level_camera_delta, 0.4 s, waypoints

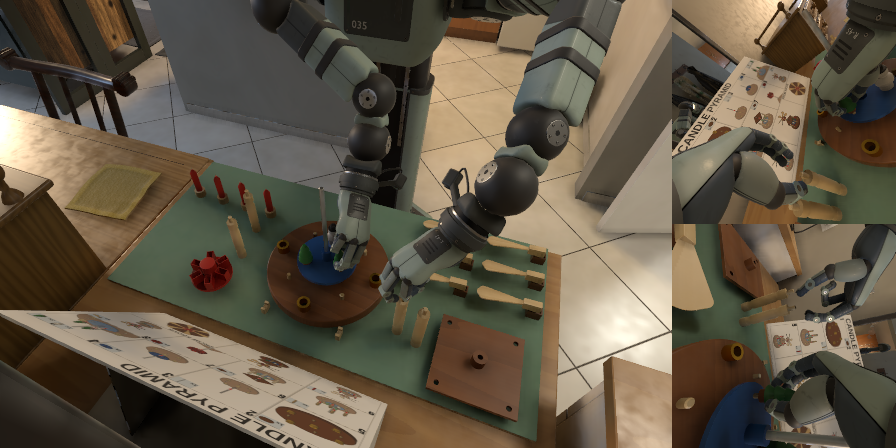R -3 555 411, -38 91 -18, 8 -16 -98, 13, tips 12 27 104, 20 51 105, 5 53 105, -8 36 47. L 90 503 317, -6 100 -3, 91 7 40, 29, tips 12 -19 105, 20 -60 105, 5 -61 105, -8 -34 55. Base. Camera 646, -2 75 66, 100 2 0

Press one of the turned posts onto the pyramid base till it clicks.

R499506500499500502487t500511497i499495498m500494498r500500500 L500500500500500500501t500500500i500500500m500500500 B500500500
